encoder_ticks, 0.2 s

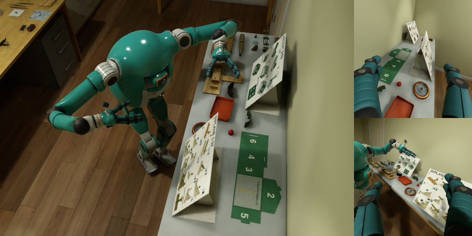R joints 8 75 37 110 -24 69 -162, 379 -294 318, 21 97 -7, 95 -19 25, 126, tips 0 -75 146, 12 74 147, -12 74 147. L joints 39 87 13 140 -107 48 -47, 464 179 320, 77 -57 -29, -57 -81 10, 126, tips 0 75 145, 12 -74 147, -12 -74 147. Torso joints 431. Base. Camera 1278 -738 1393, -52 40 -76, 63 78 -2
2143,2898,2472,3302,1772,2834,205,126,0,-75,146,12,74,147,-12,74,147,2493,3033,2192,3644,833,2593,1516,126,0,75,145,12,-74,147,-12,-74,147,431,0,0,2048

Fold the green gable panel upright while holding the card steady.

2143,2897,2472,3300,1773,2836,204,126,0,-75,146,12,74,147,-12,74,147,2499,3034,2186,3644,831,2593,1519,126,0,75,145,12,-74,147,-12,-74,147,431,13,-27,2072
